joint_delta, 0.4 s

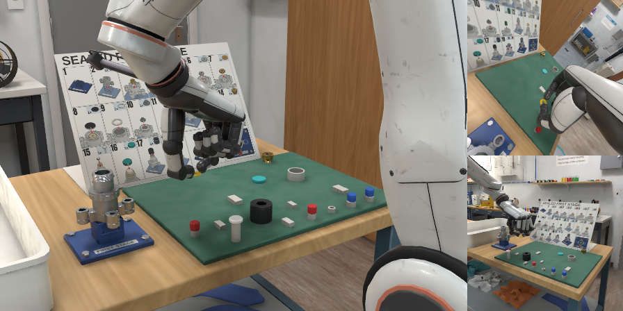R joints -3 9 111 -63 70 83, 588 -104 91, 2 -1 -100, 24 -97 1, 3, tips 24 48 155, 25 83 157, 9 62 95, -14 59 85, -30 57 77. Torso joints 448. Base. Camera -97 340 406, 75 -57 -32, -61 -80 0

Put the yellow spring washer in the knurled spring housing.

R414488462514538438497t500504498i500497499m500501497r500501498l500501499 B500500500
